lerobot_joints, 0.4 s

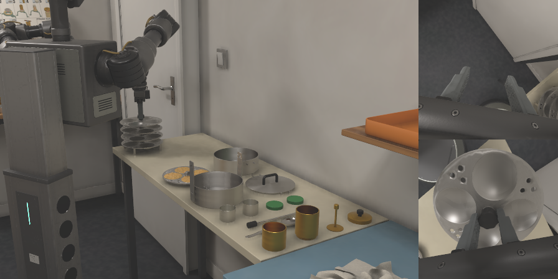R joints 111 -9 -124 88 -53 23 -119, 506 24 958, 0 0 -100, 80 60 0, 29. L joints 111 58 -97 117 -85 -8 -24, 539 394 1078, 42 6 -91, 14 -99 0, 60. Torso joints 752. Base. Camera -1203 -1270 1455, 84 47 -28, 48 -88 -1
{"right_j1.pos": 111.3, "right_j2.pos": -9.2, "right_j3.pos": -124.1, "right_j4.pos": 87.5, "right_j5.pos": -53.4, "right_j6.pos": 22.5, "right_j7.pos": -118.8, "right_grip.pos": 26, "left_j1.pos": 110.8, "left_j2.pos": 58.1, "left_j3.pos": -97.0, "left_j4.pos": 116.8, "left_j5.pos": -84.5, "left_j6.pos": -8.2, "left_j7.pos": -23.9, "left_grip.pos": 54, "t1.pos": 751.7, "forward.pos": 0.0, "left.pos": 0.0, "turn_left.pos": 0.0}

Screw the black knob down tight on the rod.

{"right_j1.pos": 106.6, "right_j2.pos": -7.1, "right_j3.pos": -116.7, "right_j4.pos": 85.6, "right_j5.pos": -62.5, "right_j6.pos": 18.7, "right_j7.pos": -78.7, "right_grip.pos": 17, "left_j1.pos": 110.8, "left_j2.pos": 58.1, "left_j3.pos": -97.0, "left_j4.pos": 116.7, "left_j5.pos": -84.5, "left_j6.pos": -8.2, "left_j7.pos": -24.0, "left_grip.pos": 54, "t1.pos": 751.7, "forward.pos": 0.0, "left.pos": 0.0, "turn_left.pos": 0.0}
